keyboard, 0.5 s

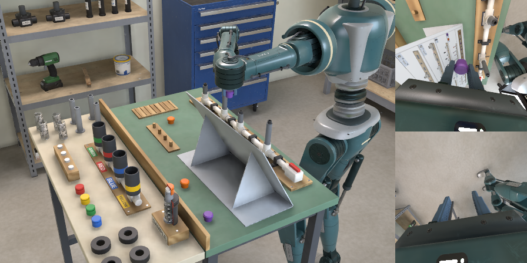R 649 846 2000, 1 100 -1, 46 -1 -89, 50. L 122 751 1506, 3 98 -21, 98 1 19, 30. Base. Camera 997, 0 52 85, 100 -1 0

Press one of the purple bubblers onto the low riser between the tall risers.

L> d49 f78 w85 e11 x30
